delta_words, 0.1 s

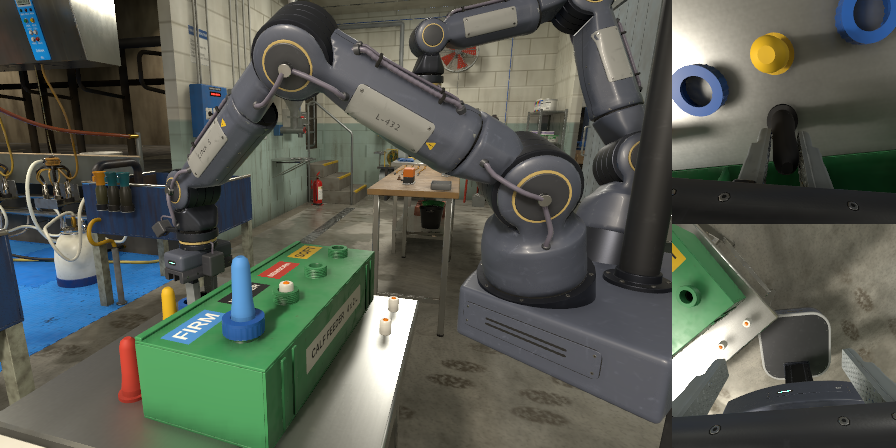R 187 52 889, 0 100 0, 79 0 61, 110. L -239 324 683, 0 100 0, 52 0 85, 23. Base. Camera 382, 0 23 97, 100 0 0

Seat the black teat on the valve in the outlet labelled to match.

R right 0 tipaway 0 L up 9 tipaway 0 close 3 B500500500
